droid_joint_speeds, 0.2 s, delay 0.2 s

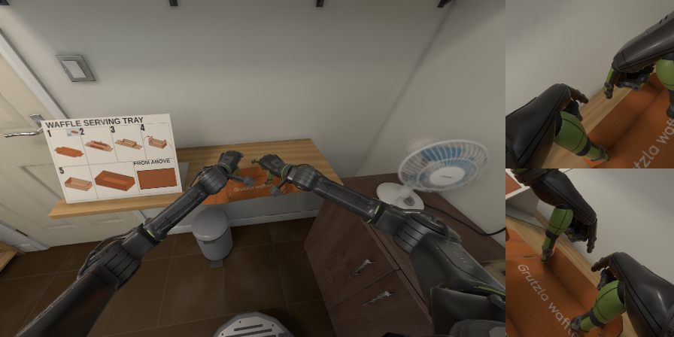R joints 49 42 -62 96 28 -25 35, 609 -103 45, 47 28 -83, 70 45 55, 62, tips 15 -5 124, 15 99 125, 6 43 74, -10 40 66, -21 39 60. L joints 47 15 -54 90 4 -51 46, 626 -18 65, 49 -19 -85, -80 28 -52, 62, tips 15 6 125, 15 -99 125, 6 -44 74, -10 -40 66, -22 -39 60. Torso joints 410. Base. Head -7 42. Camera 104 -11 526, 74 -9 -67, -12 -99 0

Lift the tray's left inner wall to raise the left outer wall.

[0.00, 0.00, 0.00, 0.00, 0.01, 0.00, 0.00, 0.28, 0.000, 0.005, 0.002, 0.000, 0.000, 0.000, 0.000, 0.000, 0.000, 0.000, 0.000, 0.000, 0.000, 0.000, 0.000, -0.15, 0.50, 0.04, 0.81, 0.17, -0.24, 0.04, 0.62, 0.000, -0.036, 0.001, 0.000, 0.045, 0.001, 0.000, 0.000, 0.000, 0.000, 0.000, 0.000, 0.000, 0.000, 0.000, -0.001, 0.000, 0.000, 0.00, 0.00, 0.00]
